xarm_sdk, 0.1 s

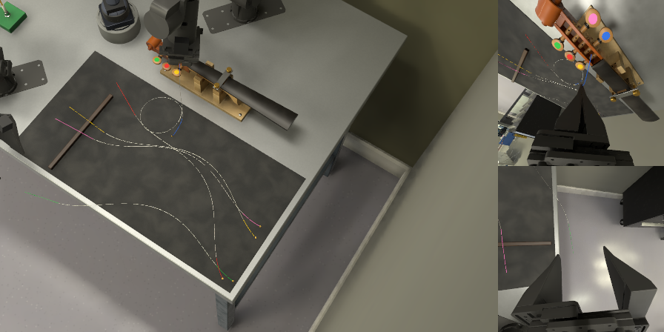R 317 -308 110, 54 11 -84, 66 -67 34, 75. L 205 94 115, 27 -22 -94, 36 93 -11, 0. Camera 932 -60 1290, -35 16 -92, 35 93 3
right.set_servo_cartesian([316.9, -307.7, 110.4, 158.0, -25.4, 54.7])
right.set_gripper_position(850)
left.set_servo_cartesian([205.5, 93.6, 115.3, -173.3, 19.1, 161.0])
left.set_gripper_position(0)

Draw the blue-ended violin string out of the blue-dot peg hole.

left.set_servo_cartesian([209.3, 89.2, 123.3, -172.5, 20.3, 161.4])
